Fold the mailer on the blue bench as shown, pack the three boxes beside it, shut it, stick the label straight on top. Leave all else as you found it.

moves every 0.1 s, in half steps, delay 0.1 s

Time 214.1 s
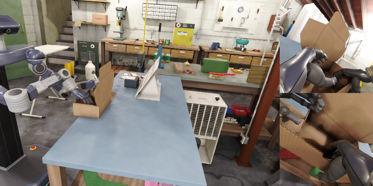C523 R419641511503600500599497487064t515507624i521584625m504589625r487579622l472580610e362602441 L433621540476514404412540528060t520490625i521414626m504414625r488412622l477409608e352655601

L498518493t490506499
Rt500498500i500505501l501504500 Lt489508499l490503501
Rt500499500i500505501l501502499 Lt488508499l490505501
Ri500506500 Lt488509498
R499516499t500497500i500509500m500500501r500503500l500504499 Lt488509498l490505501
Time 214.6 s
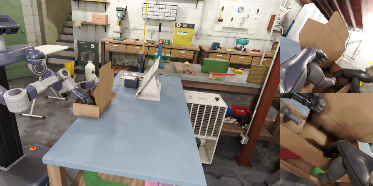C523 R418641511503600500599497487069t515504624i521586626m504591625r487589622l473589609e362602441 L433621540476514404413540528060t518490625i521414626m504414625r488413622l475410608e352655601

R496504499500500506500t500495500i499512499m500503501r500505500l499506498 Lt487509498l490504501
R492486500500500503500i499509499l499506498 Lt487510498l490505501
R490470502i500501500m499503501 Lt486510498l488502501
R492460503501500499500i500497501m500501500 Lt486510497l488503501
R495474503m500500499 Lt486510497l487502501
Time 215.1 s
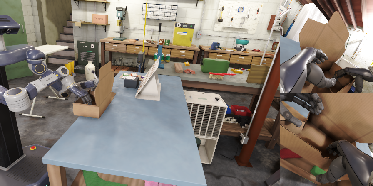C523 R416637511503600500599497487081t515500624i521597625m504594626r487594622l472595607e362601441 L433620540476514404413540528061t517491625i521414626m504414625r488413622l474412609e352655601

R499492501i500498500 Ll488501500
Lt495505499i500501500m500501500l495500501
Lt498498500i500503500m500502500l498500500
Lt499492500i500506500m500503500l499500500
hold
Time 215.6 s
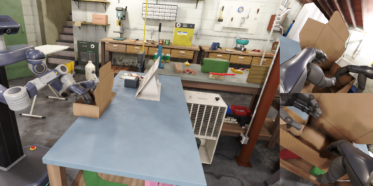C523 R416635511503600500599497487080t515499624i521594625m504594625r487594622l472595607e362599441 L433621540476514404412539528057t520488625i521416626m504415625r488413622l477409608e352655601

Lt495497500i500501500m500501500
R499498499 Lt495502500i500498500m500499500
Lt495505500i500497500
Lt495506500i500497500m500498500
hold
Lt495506500i500498500
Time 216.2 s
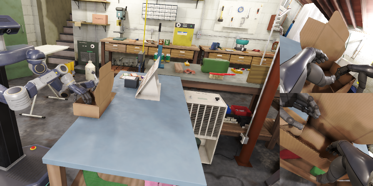C523 R416634511503600500599497487080t515499624i521594625m504594625r487594622l472595607e362599441 L433621540476514404413540528052t520484625i521417626m504416625r489412622l478409608e352656601

Lt495506499
R500498497500496500500t500506500i500494500m500494500r500495500l500495502 Lt495506499
R497490492500488500500t500512500i500488500m500488500r500489500l500489502 Lt495507499m500499500
R493482483500480500500t500506500i500499500m500497500r500494500l500492502e488490471 Lt495507500
R493474475500470500500t501512500i500495500m500497500r500494500l500496500
